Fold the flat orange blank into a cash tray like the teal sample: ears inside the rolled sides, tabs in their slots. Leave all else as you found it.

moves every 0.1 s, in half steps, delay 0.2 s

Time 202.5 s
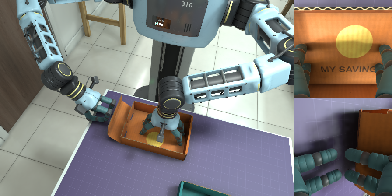C554 R475663348564574482572433481008t519485607i519509607m481508607r481492607e410595423 L521666336500600500404500527112t518566631i519434632m481434631r481566631e593586344

R525500493499500494500t500501503i500507505m500504503r500495503
R540496488498500488500t500501500i500501501m500499500r500501500
R546488486494500483500t500501501i500505503m500504502r500496502e507506482 Lt500499500
R546480486494500479500t500501501e505512485 Li500506501m500506501
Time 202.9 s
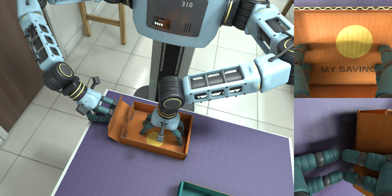C554 R478663348566573482571432481003t519488608i519507607m481508607r481492607e410596422 L521666336500600500404500527112t518566632i519434631m481434631r481566631e593586344

R545474489493500477500e502514491
R543470489494500479500e503516493
R539472490494500479500m500501501e503514493 Li500506502m500505502
R535476491495500485500i500501501 Lr500496501
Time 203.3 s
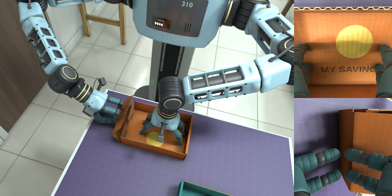C554 R485660346574565480563424483005t519489609i519510608m481510608r481489609e411597420 L521666336500600500404500527112t519566631i519434631m481434630r481566631e593586344

R531482492498500488500 Lt499499500
R527490492
R523496493500500498500 Li500506503m500506503
R517504494
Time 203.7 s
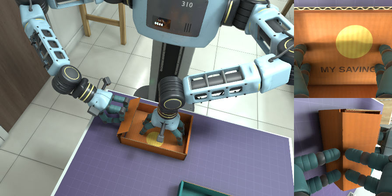C554 R491656344579558479556418485006t519489609i519511609m481511609r481489609e412599418 L521666336500600500404500527112t519566631i519434630m481434630r481566631e593586344

R512510498
R506514499
R504518499
R502516500
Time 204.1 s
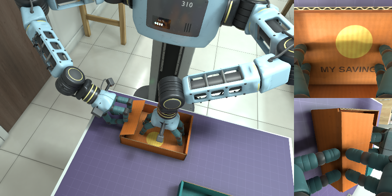C554 R493657343579557479555418485006t519489609i519511609m481511609r481489609e413599416 L521666336500600500404500527112t518566631i519434631m481434631r481566631e593586344

hold
Lr500497502
Ri500498499m500498499 Lt500499501
hold
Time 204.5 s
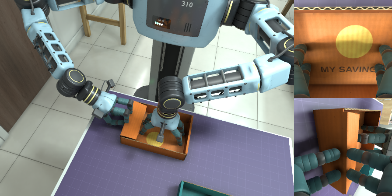C554 R493658343579557478555418485008t519489609i519513610m481513610r481489609e413600416 L521666336500600500404500527112t518566631i519434631m481434631r481566631e593586344

Ri500497499m500497499
L502514502
Ri500496499 L506494501500500500500
L508470498500498500500t500494500i500508501m500508501r500493500
Ri500496498m500496498 L510442498t500489503i500516504m500516504r500484504
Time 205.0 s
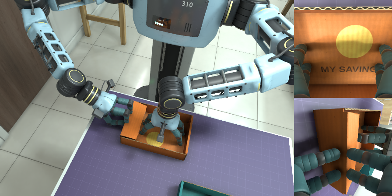C554 R493658343579557479556418485007t519489609i519513610m481513610r481489609e413600416 L521666336500600500404500527112t519566631i519435631m481435632r481566631e593586344

L508416498t500480504i500531504m500531504r500468504e519460510
Ri500495498 L502408502t500503499i500495498m500495498r500504498e513456512
Rm500496498 L495414503t500512497i500484496m500484496r500515496
L481438506
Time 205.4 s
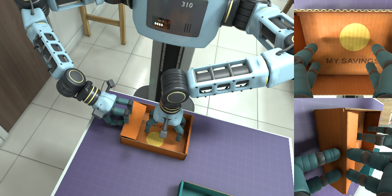C554 R493658343579558479556418485007t519489609i519512609m481512609r481489609e413600416 L522657335500600500404500526080t519551635i519455636m481455636r481546636e596583345

Ri500495498m500495499 L471466510502500500500
Rt500501501 L469504510
Rr500501501 L477534507
Rm500495498 L487554505r500501500
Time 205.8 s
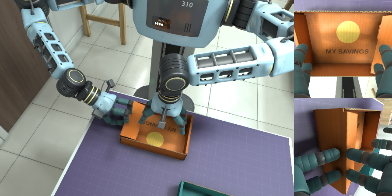C554 R493658343579558479556418485007t519488609i519512610m481512610r481488609e413600416 L519647336500600500404500526112t519566631i519435631m481435632r481565631e595578346

Rt500501500i500495497 L493558504
R502504502m500495497 L493554504
L489550504
R502502502 L483542506t500499500
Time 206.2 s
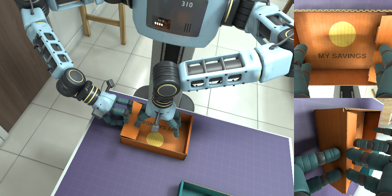C554 R493658343579558479556418485007t519489610i519512610m481512610r481489609e413600416 L516655337500600501404500527112t519567631i519435631m481435631r481566631e591581345

Rr500499500 L479532506
L477520509
Ri500495496m500495496 L477512509
Rm500496496 L479508508
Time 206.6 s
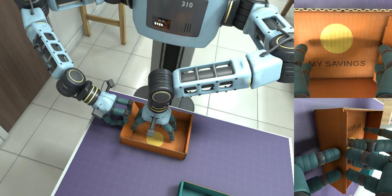C554 R493658343579558479556418485006t519488610i519511609m481511610r481489609e413600416 L513662338500600501404499526112t519565631i519435631m481435631r481565631e586585344

Rt500502499r500501500 L481506506r500502499
L485504505t500503499r500503499
Ri500498499m500498499 L489500504
R502508502 L493500504t500504499r500504498
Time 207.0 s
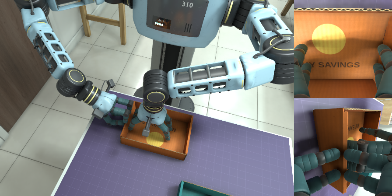C554 R493658343579558479556418485003t519489609i519509607m481509607r481489609e413600416 L510663339500600501404499526112t519564632i519435631m481435631r481564632e584585344

R502512502i500499500m500499500 L495502503r500505498
R502518502 L498502502t500505499
R502522502i500499500m500500501 L500504502t500506498r500506498
R502524502i500499501r500499500 L502504502t500506497r500507497
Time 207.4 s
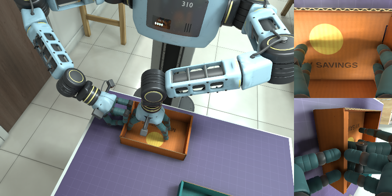C554 R493658343579557478556418485003t519490609i519509607m481509607r481489609e413600416 L509663339500600501403500526112t519563632i519435631m481435631r481563632e583586345

R502526502t500499500 L506502501t500506497r500507497
Ri500498501m500498501 L512500498t500506497r500507497
R504522501t500499500m500498501 L518494496
Rt500499501i500497502m500497502 L519490494
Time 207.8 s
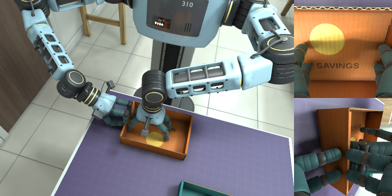C554 R493660343579557478555418485006t519490608i519512608m481512608r481489609e413601416 L510664339500600500403500526112t519566631i519435631m481435631r481565631e583586344

R504518501i500496501 L521488494r500502500
R506506501i500495501 L517488494t500497501r500497501
R506494501t500499500i500495501 L515484495r500496502
R502482502 L513468495e513476505
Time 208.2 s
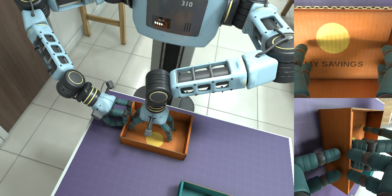C554 R492660343579557478555418485008t519489609i519513609m481513609r481489609e413601416 L513662338500600500404500527112t519569630i519435631m481435631r481570630e586585344

R493468506501500506500t500494500i500502501m500502501r500494500 L514448497r500498501e516470507
R479444515503500516500t500492500i500507501m500507501r500492500e493450518 L522418499t500499501e527458511
R464420524508500529500t500496500i500507500m500506500r500495500e495426524 L535394501
R452408533513500542500t500489502i500514501m500514501r500489502e499410527 L555384501
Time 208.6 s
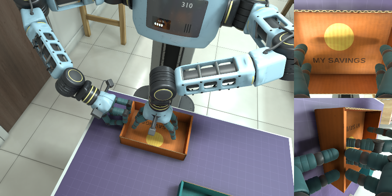C554 R492657343578559479557419485010t519485609i519511610m481512610r481486609e412600417 L515657337500600501404499526112t519567630i519435631m481435631r481567631e588583345

R447408538515500554500t500496500i500507499m500506499r500495500 L573388499
R443414540516500558500t500488505i500514505m500513505r500487506 L593404497500500500500
R442420545517500560500t500493505i500506504m500506504r500494504 L607418496500500502500
R441424551516500558500t500488508i500514510m500515510r500486510 L622436495503500505500
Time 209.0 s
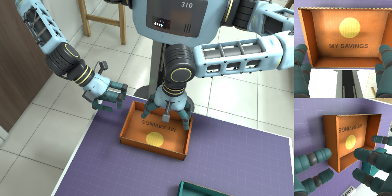C554 R483642349560579484576438480033t519475611i519524611m481524611r481476611e412584423 L525637337499600500404499527112t519566631i519435631m481435631r481567631e601574349

R442426553515500554500t500491506m500510507 L630450496504500507500
R445434552514500546500t500486513i500517515m500518515r500483515 L634464497504500509500
R453444549512500538500t500488510i500507508m500507508r500493508e508462521 L635472499504500511500e624534566
R463458540510500529500t500488509i500510508m500511508r500490508e508470517 L624480499504500511500
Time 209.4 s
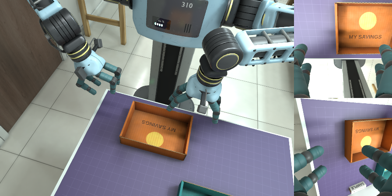C554 R474631356537593490589462476058t519463620i519537620m481536620r481463620e413577426 L542628336495600501404495527112t519566631i519435631m481435631r481567631e617574354

R474470530506500521500t500480504i500522504m500522504r500478504 L610486500504500511500
R484482520t500485503 L585492499504500507500
Rt500490501i500515501r500485501 L563494499503500505500
Rt500495500m500506500 L536496499
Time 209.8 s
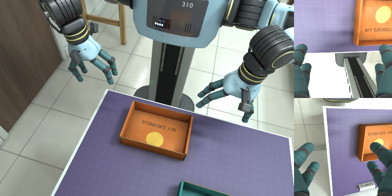C554 R467624363521598494594478475105t519439631i519560631m481560631r481440631e414572430 L564624336487599503404487526112t519566631i519435631m481435631r481566631e639582367

Ri500502500m500502500
hold
R500500502
hold
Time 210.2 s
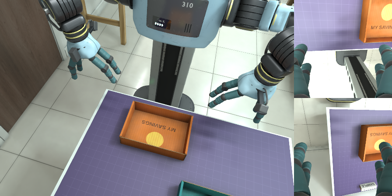C554 R467624363520598494594479474112t519434631i519566631m481566631r481434631e414571430 L568624336486599504405485526112t519566631i519435631m481435631r481566631e642584370

hold
hold
hold
R501500504
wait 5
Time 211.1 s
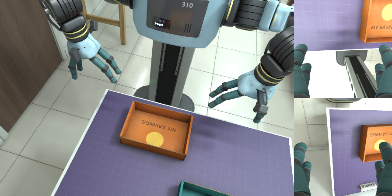C554 R467624363520598494594479474112t519434631i519566631m481566631r481434631e414571430 L568624336486599504405486526112t519566631i519435631m481435631r481566631e642584370

hold
hold
hold
hold
